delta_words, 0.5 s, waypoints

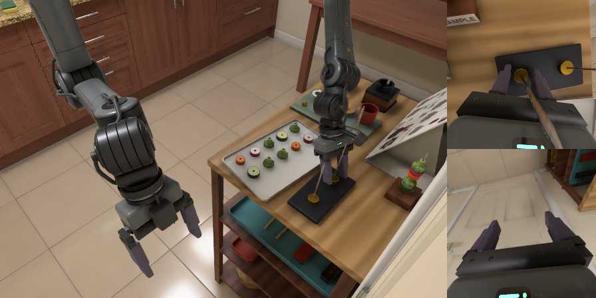R -89 527 287, 23 94 -24, 72 0 69, 94. L 319 720 616, 18 91 -38, -90 0 -43, 43. Base. Camera 760, 0 71 71, 100 0 0

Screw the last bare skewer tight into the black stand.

R down 1 near 1 L near 1 ccw 52 B500500500
